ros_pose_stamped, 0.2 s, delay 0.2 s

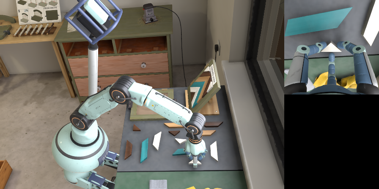R 595 -67 21, 0 0 -100, 94 -33 0, 32, tips 0 -24 147, 21 12 147, -21 12 147. Base. Camera 767 -947 1226, -31 69 -65, 94 32 -11
pose: {position: {x: 0.5954, y: -0.0671, z: 0.0213}, orientation: {x: 0.816, y: 0.579, z: 0.000, w: 0.001}}
gripper: {position: 0.0319}
thumb: {thumb_x: 0.0000, thumb_y: -0.0237, thumb_z: 0.1468}
index: {index_x: 0.0208, index_y: 0.0121, index_z: 0.1468}
middle: {middle_x: -0.0208, middle_y: 0.0122, middle_z: 0.1470}
base: {forward: 0.0000, left: 0.0000, turn_left: 0.000}

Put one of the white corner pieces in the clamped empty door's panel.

pose: {position: {x: 0.5954, y: -0.0672, z: 0.0215}, orientation: {x: 0.816, y: 0.579, z: 0.000, w: 0.001}}
gripper: {position: 0.0077}
thumb: {thumb_x: 0.0000, thumb_y: -0.0156, thumb_z: 0.1468}
index: {index_x: 0.0144, index_y: 0.0083, index_z: 0.1469}
middle: {middle_x: -0.0141, middle_y: 0.0082, middle_z: 0.1471}
base: {forward: -0.0001, left: 0.0000, turn_left: 0.000}
